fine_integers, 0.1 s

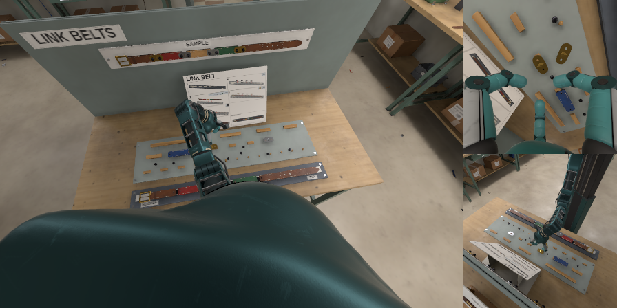R 504 276 113, 0 0 -100, -85 53 0, 48, tips 0 -32 137, 28 16 137, -28 16 136. Base. Head 19 62. Camera 90 21 830, 44 15 -89, 33 -95 0
50391,27563,11268,-15258,27448,-28,4795,0,-3223,13657,2803,1619,13658,-2791,1611,13631,0,0,0,3316,10884

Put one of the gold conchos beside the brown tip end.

50395,27572,8958,-15257,27452,-28,4774,0,-3218,13664,2778,1646,13589,-2807,1605,13623,-13,-1,0,3294,10888
